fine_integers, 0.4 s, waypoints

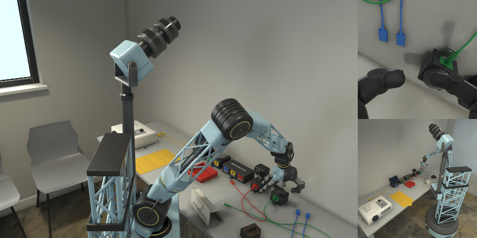R 736 234 914, 31 12 -94, -86 45 -22, 34, tips 0 -30 158, 30 125 157, 0 27 160, -30 125 157. Base. Camera 126 -955 1794, 3 93 -38, 100 -2 2
73590,23439,91410,-14892,23814,-882,3363,0,-2989,15754,3034,12481,15680,0,2704,15998,-3034,12491,15683,0,0,0

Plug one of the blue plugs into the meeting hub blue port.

81307,16968,90230,-18474,25078,781,3319,0,-2976,15760,3034,12456,15782,0,2672,16047,-3034,12483,15691,-6,1,-1
